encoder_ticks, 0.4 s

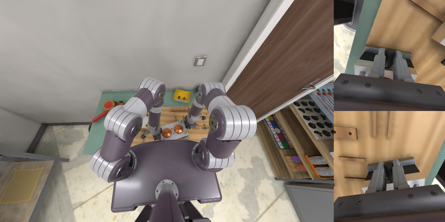R joints 3 20 81 74 -3 6 -103, 321 -205 81, -1 -1 -100, -97 -23 2, 18. L joints -34 51 31 114 -1 -15 -41, 260 52 83, -2 1 -100, 97 23 -2, 21. Torso joints 915. Base. Camera 8 -6 923, 49 -4 -87, -8 -100 0
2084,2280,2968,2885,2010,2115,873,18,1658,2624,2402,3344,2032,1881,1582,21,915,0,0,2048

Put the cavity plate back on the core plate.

2081,2277,2969,2889,2011,2114,876,42,1659,2619,2404,3350,2020,1872,1593,43,914,0,0,2048
